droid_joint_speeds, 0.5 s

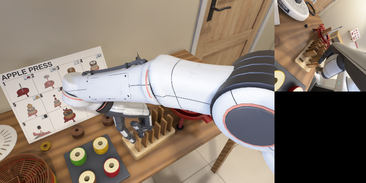R joints -47 41 80 -64 113 72, 482 316 117, -34 -17 -93, 45 -89 0, 4, tips 21 48 176, 22 85 178, 9 62 105, -14 58 93, -30 55 85. Torso joints 488. Base. Camera 95 372 711, 72 -11 -69, -15 -99 0

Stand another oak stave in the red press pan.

[0.00, 0.00, 0.00, 0.00, -0.01, 0.01, 0.97, -0.001, 0.001, 0.000, -0.001, -0.002, 0.000, 0.000, 0.000, 0.000, 0.000, 0.000, 0.000, 0.000, 0.000, 0.000, 0.000, 0.000, 0.000, 0.000]
